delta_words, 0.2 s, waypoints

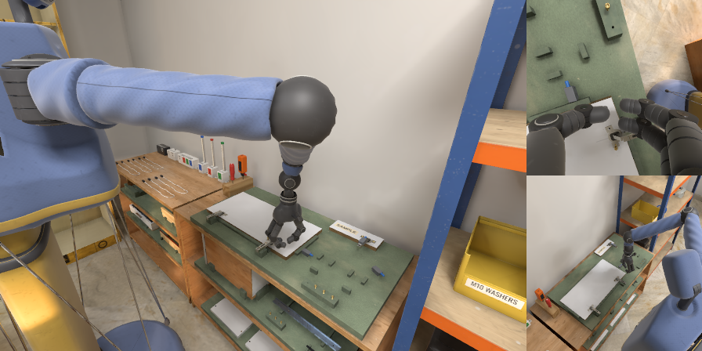R 78 640 806, -3 100 -4, -91 -5 -41, 13, tips 0 -18 159, 15 17 160, -15 17 160. Base. Camera 751, 0 40 91, 100 1 0

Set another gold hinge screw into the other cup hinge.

R right 28 down 1 near 47 tipaway 1 ccw 3 tipright 1 open 1t500500500i500501500m500500500 B500500500
